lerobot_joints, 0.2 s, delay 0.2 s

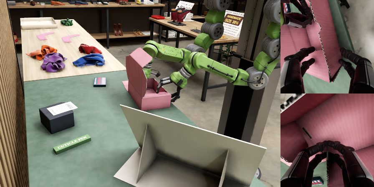R joints 1 1 27 77 134 118 82, 543 -231 21, 18 -11 -98, 56 83 1, 0, tips 18 -4 145, 18 6 146, -18 6 145, -18 -6 146. L joints -32 -7 14 104 155 88 156, 486 -58 57, 50 -33 -80, -70 39 -60, 65, tips 18 40 146, 18 -40 147, -18 -43 147, -18 41 147. Torso joints 728. Base. Camera 1178 936 637, -43 -79 -43, -88 47 4
{"right_j1.pos": 0.7, "right_j2.pos": 1.4, "right_j3.pos": 27.3, "right_j4.pos": 77.5, "right_j5.pos": 133.8, "right_j6.pos": 118.2, "right_j7.pos": 82.4, "right_grip.pos": 0, "right_thumb_x.pos": 18.3, "right_thumb_y.pos": -3.8, "right_thumb_z.pos": 145.3, "right_index_x.pos": 18.4, "right_index_y.pos": 5.6, "right_index_z.pos": 145.5, "right_middle_x.pos": -18.4, "right_middle_y.pos": 6.3, "right_middle_z.pos": 144.9, "right_ring_x.pos": -18.4, "right_ring_y.pos": -6.2, "right_ring_z.pos": 145.6, "left_j1.pos": -31.6, "left_j2.pos": -7.4, "left_j3.pos": 13.7, "left_j4.pos": 104.4, "left_j5.pos": 155.3, "left_j6.pos": 88.2, "left_j7.pos": 155.7, "left_grip.pos": 51, "left_thumb_x.pos": 18.1, "left_thumb_y.pos": 40.4, "left_thumb_z.pos": 146.5, "left_index_x.pos": 18.4, "left_index_y.pos": -40.3, "left_index_z.pos": 146.6, "left_middle_x.pos": -18.4, "left_middle_y.pos": -43.3, "left_middle_z.pos": 146.7, "left_ring_x.pos": -18.4, "left_ring_y.pos": 41.4, "left_ring_z.pos": 146.6, "t1.pos": 727.7, "forward.pos": 0.0, "left.pos": 0.0, "turn_left.pos": 0.0}

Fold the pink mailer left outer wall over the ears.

{"right_j1.pos": 0.7, "right_j2.pos": 1.4, "right_j3.pos": 26.2, "right_j4.pos": 77.0, "right_j5.pos": 134.6, "right_j6.pos": 116.7, "right_j7.pos": 83.1, "right_grip.pos": 0, "right_thumb_x.pos": 18.3, "right_thumb_y.pos": 21.0, "right_thumb_z.pos": 130.4, "right_index_x.pos": 18.4, "right_index_y.pos": -29.5, "right_index_z.pos": 122.5, "right_middle_x.pos": -18.4, "right_middle_y.pos": -25.6, "right_middle_z.pos": 123.9, "right_ring_x.pos": -18.4, "right_ring_y.pos": 26.8, "right_ring_z.pos": 123.6, "left_j1.pos": -32.0, "left_j2.pos": -7.8, "left_j3.pos": 14.4, "left_j4.pos": 103.0, "left_j5.pos": 150.7, "left_j6.pos": 89.3, "left_j7.pos": 139.9, "left_grip.pos": 55, "left_thumb_x.pos": 18.1, "left_thumb_y.pos": 43.2, "left_thumb_z.pos": 147.2, "left_index_x.pos": 18.4, "left_index_y.pos": -42.6, "left_index_z.pos": 146.6, "left_middle_x.pos": -18.4, "left_middle_y.pos": -43.5, "left_middle_z.pos": 147.5, "left_ring_x.pos": -18.4, "left_ring_y.pos": 42.7, "left_ring_z.pos": 147.4, "t1.pos": 727.0, "forward.pos": 0.0, "left.pos": 0.1, "turn_left.pos": 0.0}
